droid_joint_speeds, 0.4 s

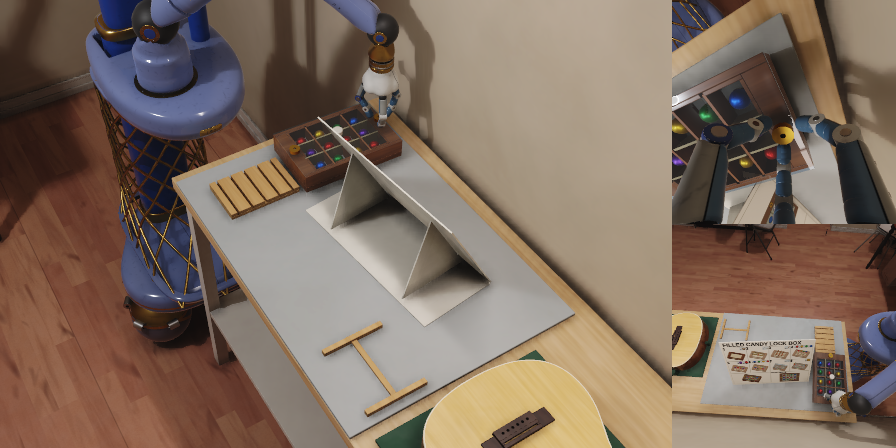R joints -52 46 -5 82 4 52 11, 421 410 82, 1 0 -100, 82 57 1, 32, tips 0 -24 146, 20 12 146, -21 12 147. Torso joints 532. Base. Camera 1755 -520 1441, -58 35 -73, 52 86 0

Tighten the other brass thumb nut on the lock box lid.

[0.33, 0.02, 0.51, -0.01, -0.47, 0.02, -1.78, 0.78, 0.000, 0.000, 0.000, 0.000, 0.000, 0.000, 0.000, 0.000, 0.000, 0.000, 0.000, 0.000, 0.000]
